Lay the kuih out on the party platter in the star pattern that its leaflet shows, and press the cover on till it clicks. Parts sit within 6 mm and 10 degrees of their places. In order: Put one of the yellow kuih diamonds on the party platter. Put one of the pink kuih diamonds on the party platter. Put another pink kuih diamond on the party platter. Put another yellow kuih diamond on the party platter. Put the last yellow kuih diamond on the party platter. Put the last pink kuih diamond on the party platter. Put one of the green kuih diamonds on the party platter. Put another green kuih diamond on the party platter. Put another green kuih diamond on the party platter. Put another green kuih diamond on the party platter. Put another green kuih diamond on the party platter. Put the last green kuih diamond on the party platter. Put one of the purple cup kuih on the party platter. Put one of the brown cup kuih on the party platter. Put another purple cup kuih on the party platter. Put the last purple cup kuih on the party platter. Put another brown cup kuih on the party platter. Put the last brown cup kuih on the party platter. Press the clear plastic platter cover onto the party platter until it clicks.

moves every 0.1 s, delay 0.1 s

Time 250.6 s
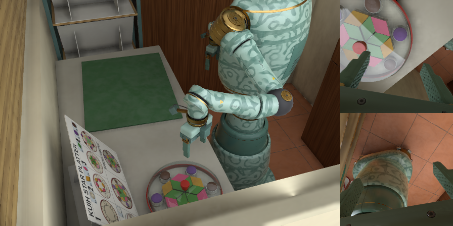C543 R559769633500600500557500582110e621703669 L518722437500600500568500573080e587685454

hold
hold
hold
hold
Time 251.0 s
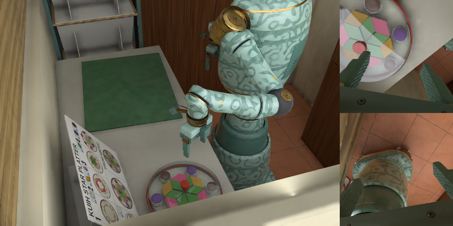C543 R559769633500600500557500582110e621703669 L518722437500600500568500573080e587685454

hold
hold
hold
hold
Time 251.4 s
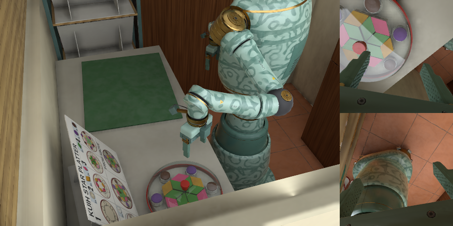C543 R559769633500600500557500582110e621703669 L518722437500600500568500573080e587685454

done
